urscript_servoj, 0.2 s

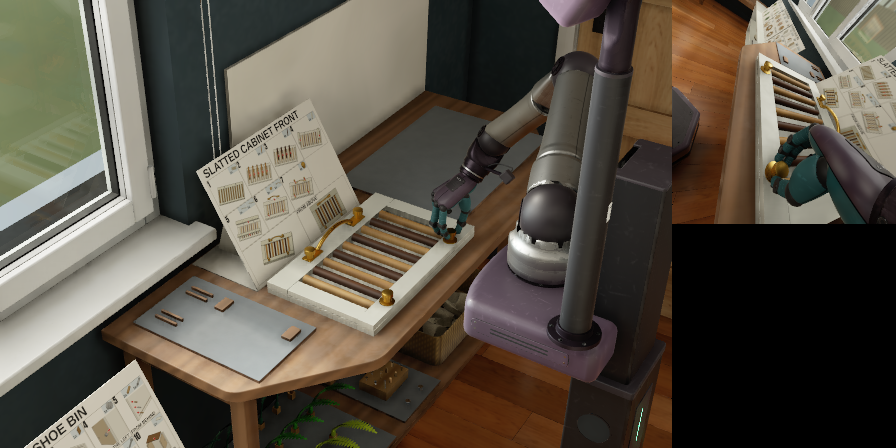R joints 72 70 30 78 5 53 -120, 421 -320 57, -1 0 -100, 51 86 -1, 18, tips 15 28 124, 24 60 125, 6 61 126, -10 40 60, -21 40 54. Torso joints 745. Base. Camera -481 1453 1382, 47 -69 -55, -83 -56 -1
servoj([1.2608, 1.2240, 0.5240, 1.3566, 0.0953, 0.9205, -2.0934])
rq_move(207)
set_thumb([0.015, 0.028, 0.124])
set_index([0.024, 0.060, 0.125])
set_middle([0.006, 0.061, 0.126])
set_ring([-0.010, 0.040, 0.060])
set_little([-0.021, 0.040, 0.054])
set_torso([0.745])
set_base([0.000, 0.000, 0.0000])

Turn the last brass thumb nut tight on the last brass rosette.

servoj([1.3694, 1.1566, 0.5537, 1.5967, 0.3079, 0.4980, -1.8809])
rq_move(247)
set_thumb([0.015, 0.038, 0.122])
set_index([0.023, 0.056, 0.124])
set_middle([0.006, 0.054, 0.123])
set_ring([-0.010, 0.040, 0.057])
set_little([-0.021, 0.041, 0.052])
set_base([0.000, 0.000, -0.0001])
